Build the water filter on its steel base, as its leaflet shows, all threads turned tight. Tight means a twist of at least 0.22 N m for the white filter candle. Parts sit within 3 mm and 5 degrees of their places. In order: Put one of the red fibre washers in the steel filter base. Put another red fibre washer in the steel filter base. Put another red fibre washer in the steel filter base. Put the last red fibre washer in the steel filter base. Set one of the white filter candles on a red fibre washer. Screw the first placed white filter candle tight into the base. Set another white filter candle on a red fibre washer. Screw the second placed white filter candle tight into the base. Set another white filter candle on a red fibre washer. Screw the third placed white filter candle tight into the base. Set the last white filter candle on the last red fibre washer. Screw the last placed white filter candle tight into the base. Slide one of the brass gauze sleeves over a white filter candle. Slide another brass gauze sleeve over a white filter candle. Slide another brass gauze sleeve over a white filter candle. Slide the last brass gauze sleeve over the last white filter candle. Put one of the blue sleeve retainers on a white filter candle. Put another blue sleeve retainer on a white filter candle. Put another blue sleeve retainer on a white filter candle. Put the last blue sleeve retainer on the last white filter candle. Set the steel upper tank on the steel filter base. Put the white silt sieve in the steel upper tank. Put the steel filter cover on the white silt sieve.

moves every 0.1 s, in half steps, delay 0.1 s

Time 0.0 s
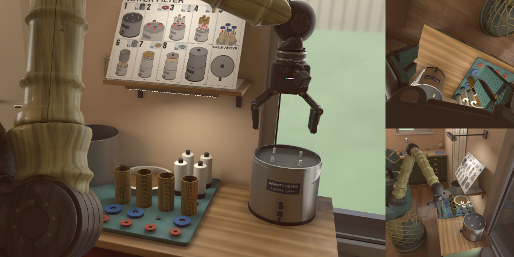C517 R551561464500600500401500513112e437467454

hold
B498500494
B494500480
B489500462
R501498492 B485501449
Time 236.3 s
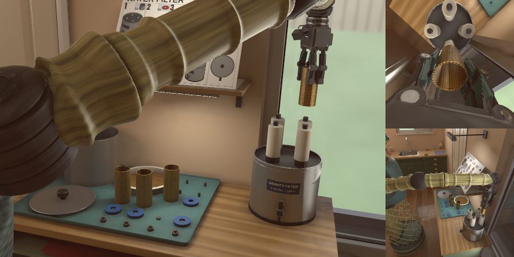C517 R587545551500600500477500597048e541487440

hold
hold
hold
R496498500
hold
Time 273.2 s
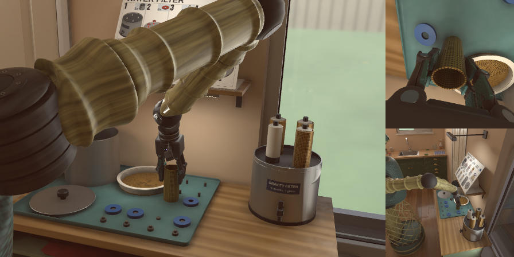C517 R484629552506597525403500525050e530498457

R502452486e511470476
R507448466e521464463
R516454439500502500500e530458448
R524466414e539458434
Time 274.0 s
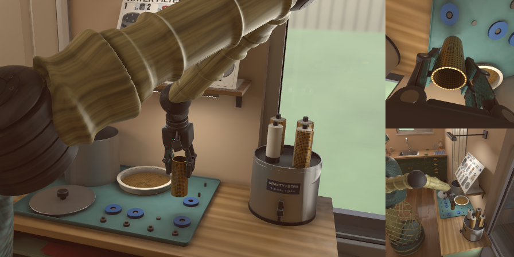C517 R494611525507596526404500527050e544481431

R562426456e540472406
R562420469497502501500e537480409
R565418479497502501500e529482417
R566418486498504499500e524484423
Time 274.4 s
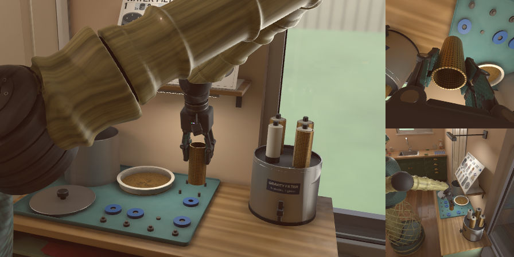C517 R510591516507597525404500529050e552476411

R565414492e519486429
R565414497e515488437
R567414502500504500500e511490446
R568416505e508492453
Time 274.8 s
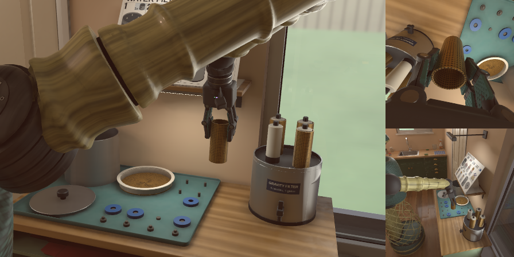C517 R523575515508597525405500531050e556474396

R570418510498504499500e506494463
R570420516499504497500e503494475
R573424524501504498500e500496489
R575428534500504500500e497494501
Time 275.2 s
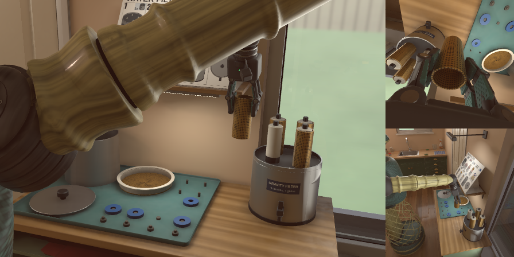C517 R538557519509597524406500533050e557473390

R574438545500504500500e493494521
R572450554e491498535
R571460561501502498500e488502545
R565468560e486502551
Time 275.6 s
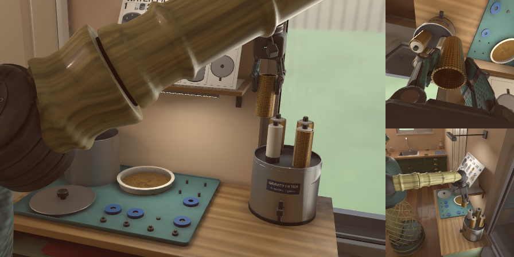C517 R555546530508597524406499535050e555473397

R549484546e491506540
R529498528e497508527
R512502512
hold
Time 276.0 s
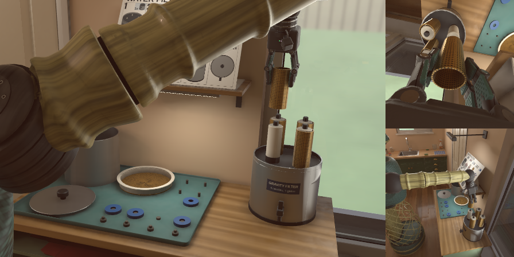C517 R563544537509597524406500535050e553474403

hold
hold
hold
hold
R497500501
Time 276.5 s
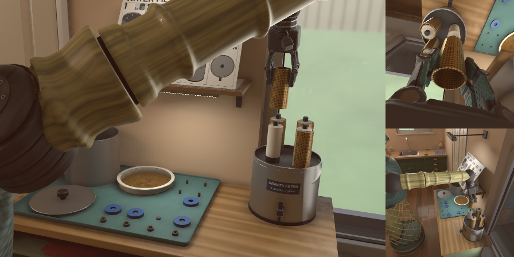C517 R562544537509597524406500535050e553474403

hold
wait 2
R496508498
R496520498499500497500
R496528498
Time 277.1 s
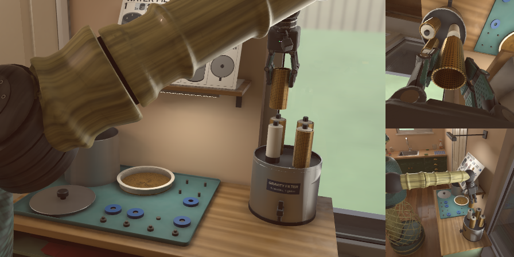C517 R562546537510597524406501535050e553474404

R496528500501500498500
R496530498
R496532498
R498532499e506514505
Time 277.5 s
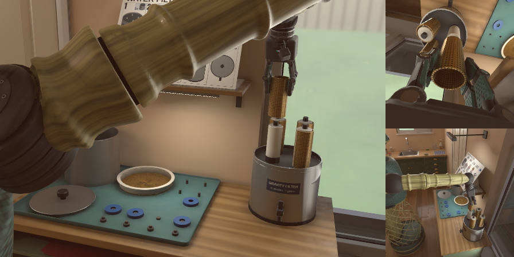C517 R562552537511596524406501535050e554475404

R499530502e506516505
R500532500e505514504
R499536497e505512504
R498544499e506514507
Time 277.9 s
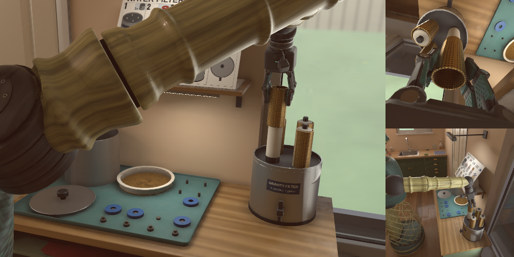C517 R562560537510596524406501535050e555478405

R498552499e507518510
R498558499e507520510
R498558499e506520511
R500556500e505520513
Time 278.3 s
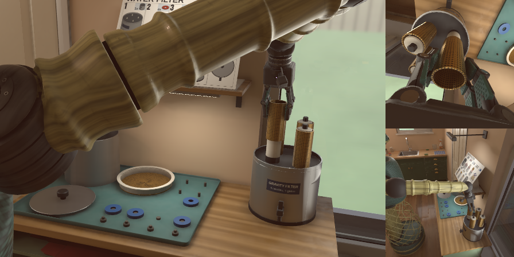C517 R562572537510597524406501535050e556482408

R500554500e505520513
R498550499e504520511
R498540499e503516508
R498528499e501510507
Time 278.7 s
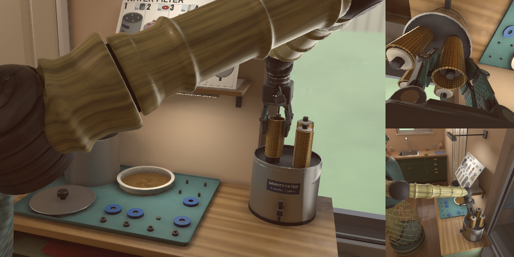C517 R562585537510596524406501535050e557487410

R498514499e501506507
R498504499e501502503
hold
hold
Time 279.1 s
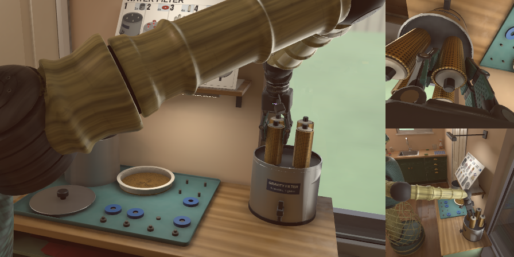C517 R562587537510596525406501535050e557487411

hold
R498500499498502499510
hold
R498498499501500498500
hold
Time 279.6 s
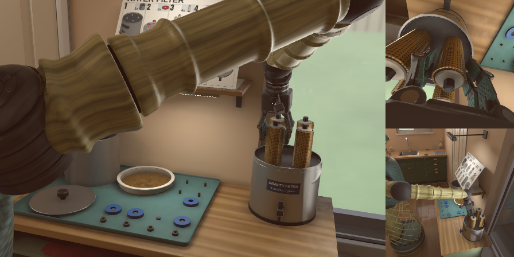C517 R562587537511596524407502536060e557487411

R498490499
R499476502
R497460497499496502500e501492487
R496446489497492501500e504490477
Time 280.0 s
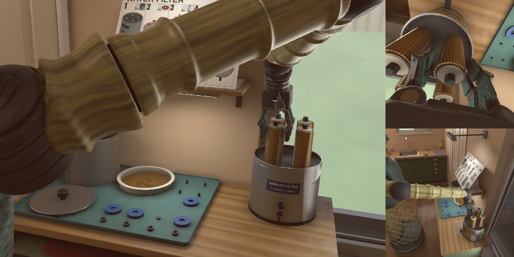C517 R562582537510596524406501535060e557485409

R492450470497486501500e509490460
R485468441495478502500e519496438
R473496424492474503500e523504436
R456520427490470502500e519510449
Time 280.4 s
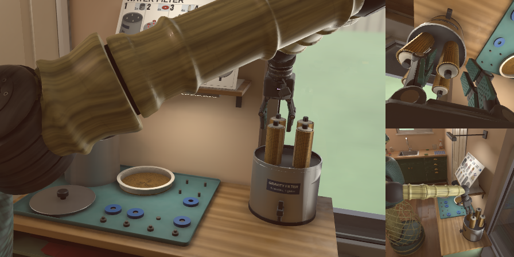C517 R559576525506597522402501520060e561484397

R439542442487466501500e513516475
R426558460487462501500
R419566474486458502503
R419568481485454500500
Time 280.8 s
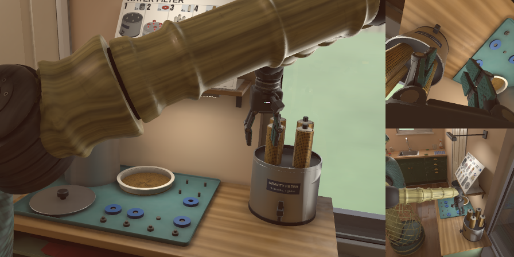C517 R544587515500599514400502492063e562487396

R419568485487450499504e492516547
R421568491487448499500e492522551
R421570491490444498500e488518556
R421568495493442497500e485516557
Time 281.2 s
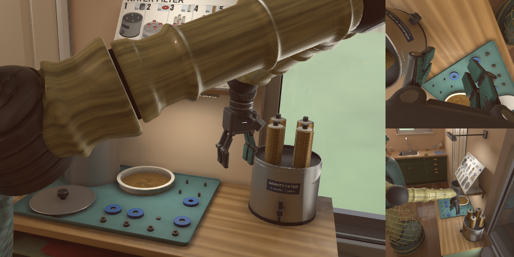C517 R524605512499600503415501448067e560491408

R418568496495444498503e484522559
R420566497495446498500e484526561
R421568499496454498500
R421568504498470499500
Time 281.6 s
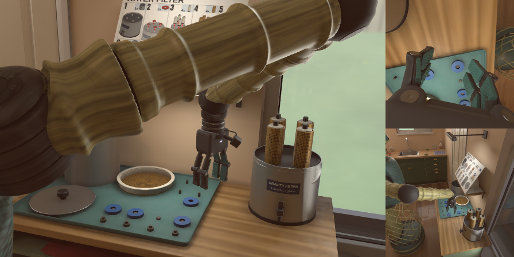C517 R507620512501600499440500420070e555496422

R426570504500482500500e473526565
R433572503502488501500e476534557
R450566499502494501500e481532546
R474550499e489526530
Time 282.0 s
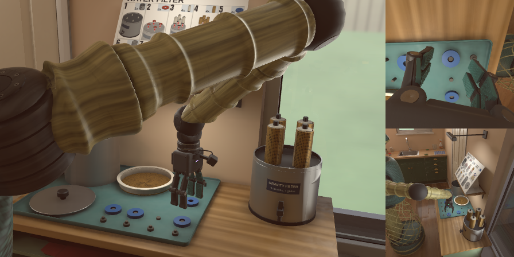C517 R494635513501600499446500416070e550502436

R491528500502500501500
R496510498
hold
hold
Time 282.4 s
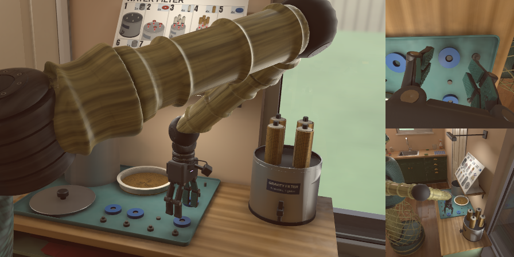C517 R494637513500600500446500416070e549504437

hold
R501508503
R503518503
R501532503
R500538500
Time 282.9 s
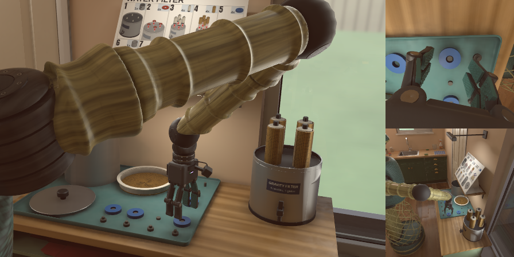C517 R494641513500600500446500416070e548506439

R500534500e500524509
R500522500500500500491e503520503
R501512498e498508505
R498504499e499500502
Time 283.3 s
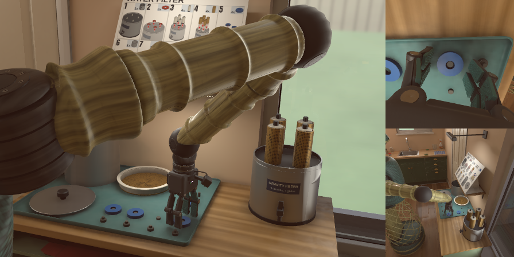C517 R494647513500600500446500416065e548510441

hold
hold
R500500500
R500500500500500500477
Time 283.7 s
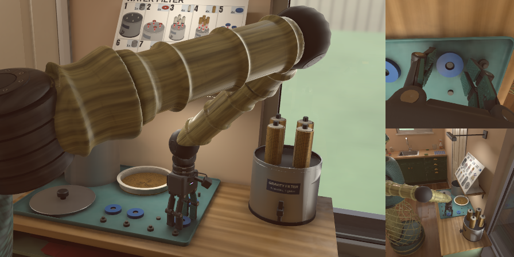C517 R494647513500600500446500416061e548510441

hold
hold
hold
hold
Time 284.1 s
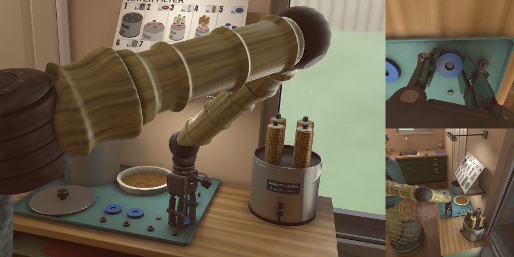C517 R494647513500600500446500416047e548510441

hold
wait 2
R500484500
R502466501
R511444500
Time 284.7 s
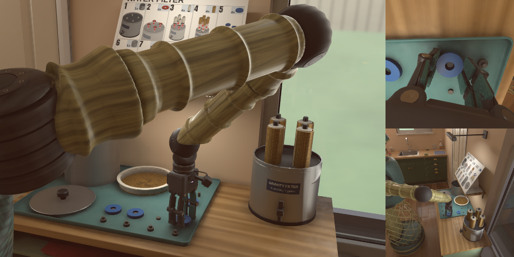C517 R494644513500600500446500416047e549507440

R523428497e515464461
R543418497e526464444
R561418497e530468434
R570420496e528470434
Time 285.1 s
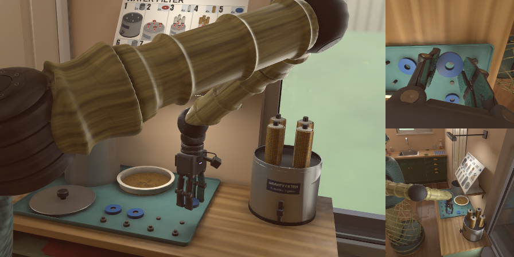C517 R504627513500600500446500416047e554499428

R572422497e524472436
R571420499e524478436
R570418501500502500500
R569418503
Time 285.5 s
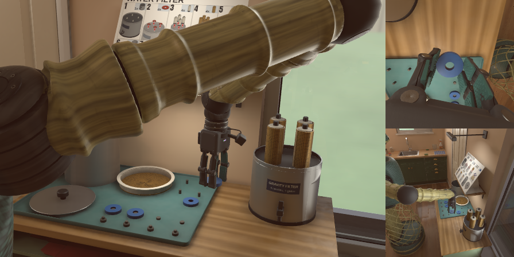C517 R519609512500600501446500416047e559494414

R566418506
R562416508e507480461
R561414510e507486466
R562412513e503484475
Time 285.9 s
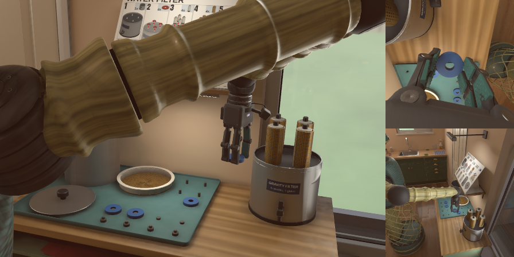C517 R534590514500600500446500416047e561490404

R563416515e499482482
R565422525e495486496
R570430534
R574442545
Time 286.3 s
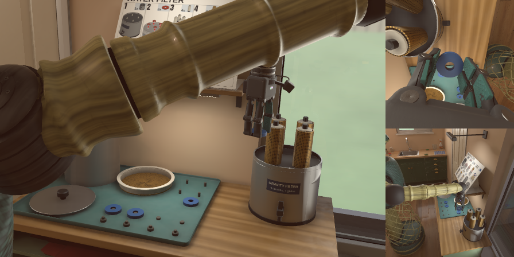C517 R549573519500600500445500416047e560487402

R579456553
R580472560e485510552
R580486567e483520567
R580498571501498498500e478524573
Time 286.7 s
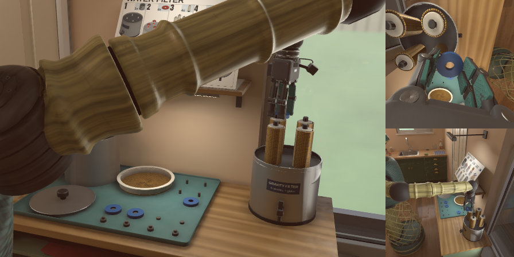C517 R569566534499600499446499416047e557488414

R579502573e473530580
R575508571502500496500e470538585
R569512566
R550516549
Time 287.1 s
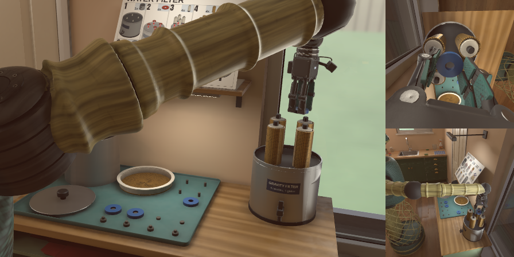C517 R584567547499600499446499416047e550497433

R529518528
R513510510
hold
hold
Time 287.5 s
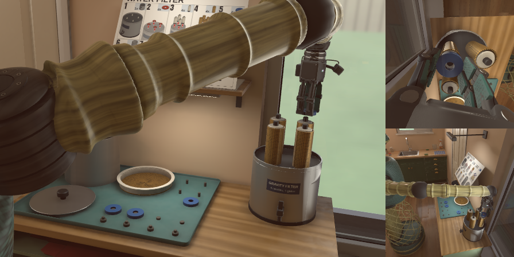C517 R588569551500600500446500416047e548500438

hold
hold
R497500501
R496504500
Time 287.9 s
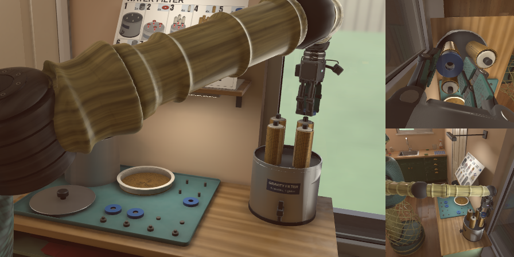C517 R588569551500600500446500416047e548500438

R493510501
R494516504501500498500
R497520503
R498518499
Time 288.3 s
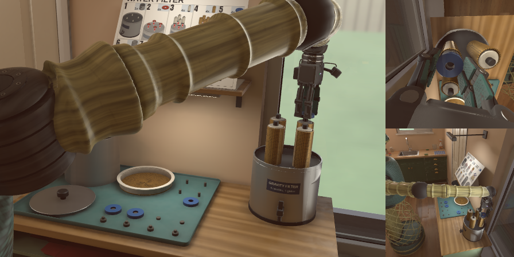C517 R587572552501600500446501416047e548501438

R498522499
R499518502
hold
hold
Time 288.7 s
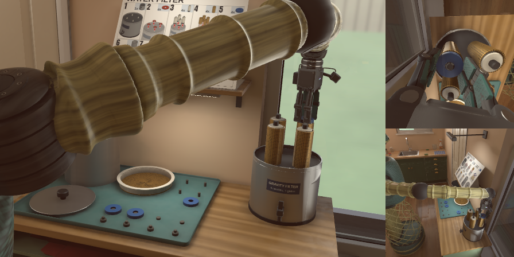C517 R587575552501600500446501416047e548502438

R498500499500500500513
hold
R500500500
hold
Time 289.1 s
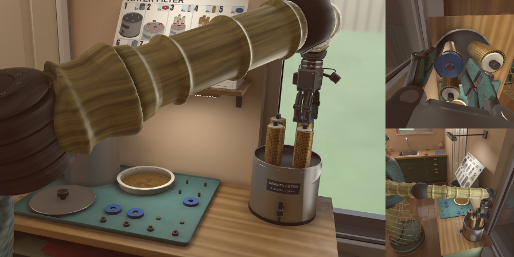C517 R587576552501600500446500416061e548502438

R496496500
R491484496
R484472486
R463464466e521466448
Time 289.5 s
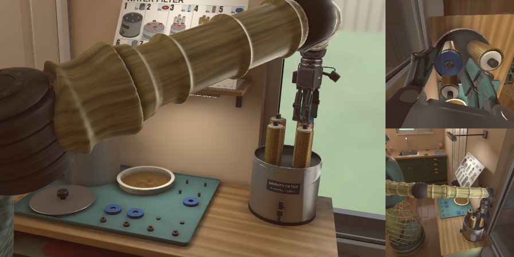C517 R585573550501600500446501416061e549499436

R441462447e529456425
R428464437e528452418
R420470433e526458419
R417482436499498502500
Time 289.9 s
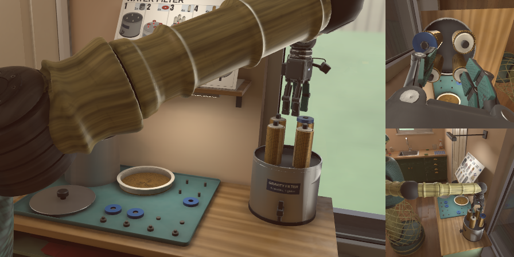C517 R571566537502600501446502416061e555489419

R414494437
R412506443
R409518450498500504500e512492459
R407530458e511500472
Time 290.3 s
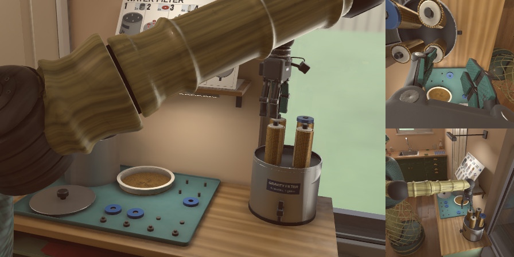C517 R549568524501600501447502415061e558485406

R406538464498498504503e505498485
R408546470e501500498
R410552475499500502503e499504508
R411556479e496506518
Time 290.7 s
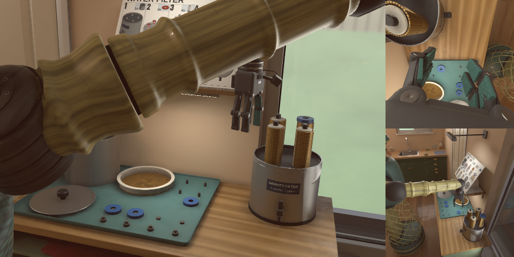C517 R532577518500600501447501415065e558484405

R413560483e493506525
R414562485e490506533
R415560488499500502504e486506540
R414560492e483506547
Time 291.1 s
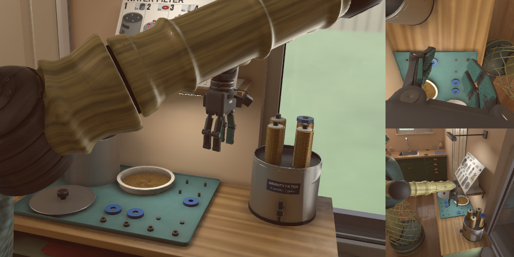C517 R511592514500600501447501415069e556485412

R413562494e480508554
R413562498500500500500e475510559
R415560503e470512566
R414562505e466514570
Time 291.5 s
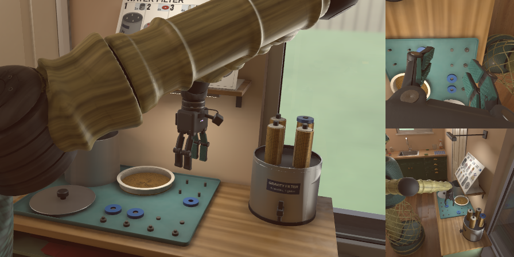C517 R492606514500600500447500415069e550487425

R416560510e463518573
R416560517500502500500e456520577
R416560521e454524578
R418560522e449528578
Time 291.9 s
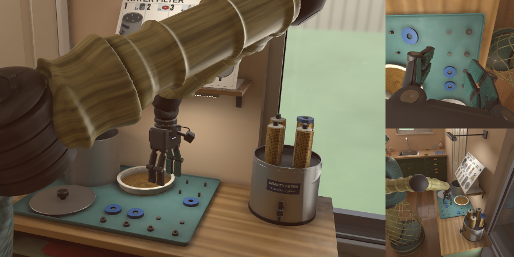C517 R476618517501600500446500416069e540491443

R421562524e448532575
R427566522e448538571
R436568519e451542564
R459554512e468534542
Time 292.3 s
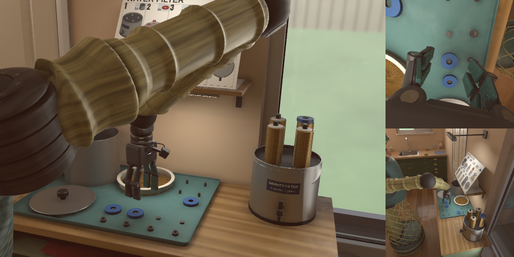C517 R459634522500600500447500416069e529499459

R481536507e483524523
R495518502
hold
hold
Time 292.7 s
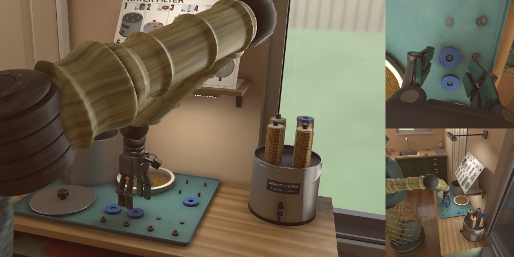C517 R458638523500600500446500416069e526502462

R502506501
R504516502
R502530501
R500540500
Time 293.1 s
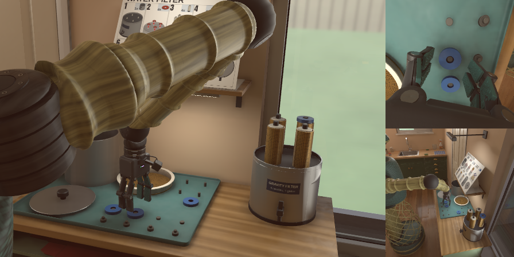C517 R458641523500600500446500416069e526504463

R500534500e498526510
R500522500
R501510498500502500500
R500502500
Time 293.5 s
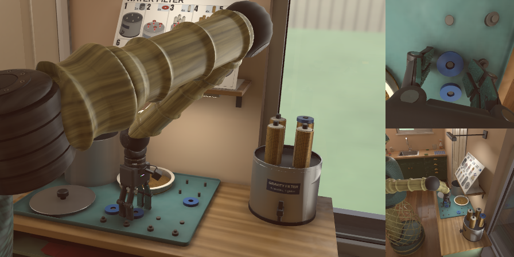C517 R458647523500600500446500416069e525508465

hold
R500500500500500500492
hold
hold
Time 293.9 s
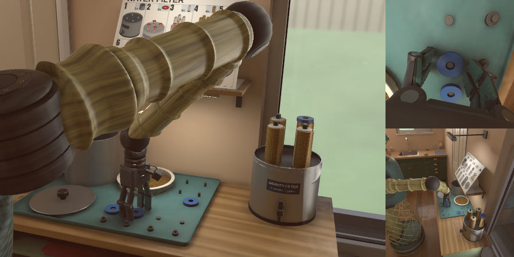C517 R458647523500600500446500416061e525508465

hold
R498500499500500500477
hold
hold
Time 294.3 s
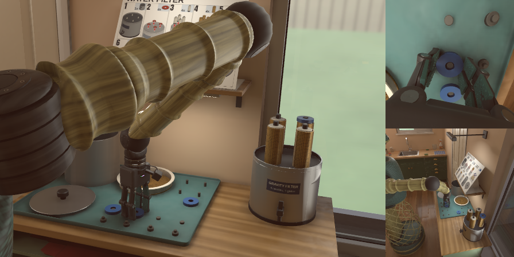C517 R458647523500600500446500416048e525508465

hold
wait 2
R500484500
R502466501
R514446498e518468475
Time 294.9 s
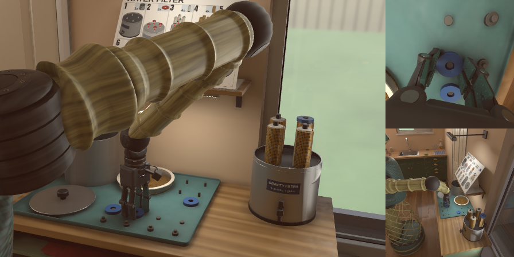C517 R458645523500600500446500416048e526506464

R529434493e531462461
R551426490e542458446
R568426487e549458435
R578428483e556464424
